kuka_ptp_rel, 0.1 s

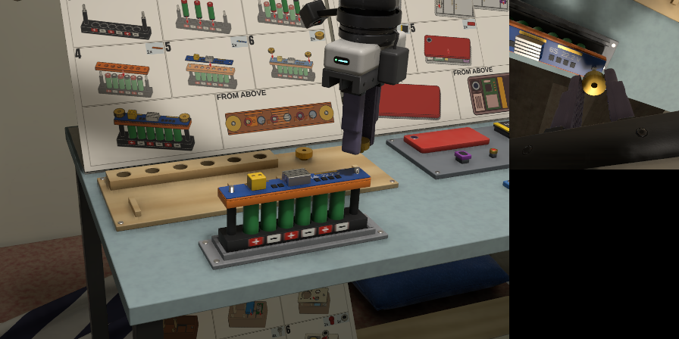R joints -31 105 93 80 75 90 -161, 822 -93 124, 0 1 -100, 92 39 0, 24. Torso joints 616. Base. Camera 297 -695 438, 49 77 -41, 85 -53 1

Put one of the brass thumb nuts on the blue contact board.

PTP_REL {A1 -0.49, A2 -0.31, A3 0.05, A4 0.56, A5 0.05, A6 -0.69, A7 -1.20}
GRIP(0.0)
